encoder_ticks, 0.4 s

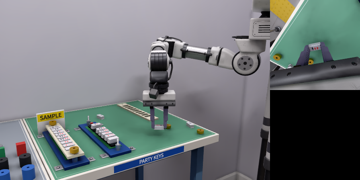R joints 5 99 -92 114 -82 85 -1, 508 357 864, -2 0 -100, 94 35 -2, 32. Torso joints 580. Base. Camera 239 1177 1186, 39 -89 -22, -92 -40 -1
2100,3171,1005,3348,1120,3011,2032,32,580,0,0,2048

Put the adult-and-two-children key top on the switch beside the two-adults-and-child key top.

2085,3208,1008,3250,1166,3015,2346,24,580,0,0,2048
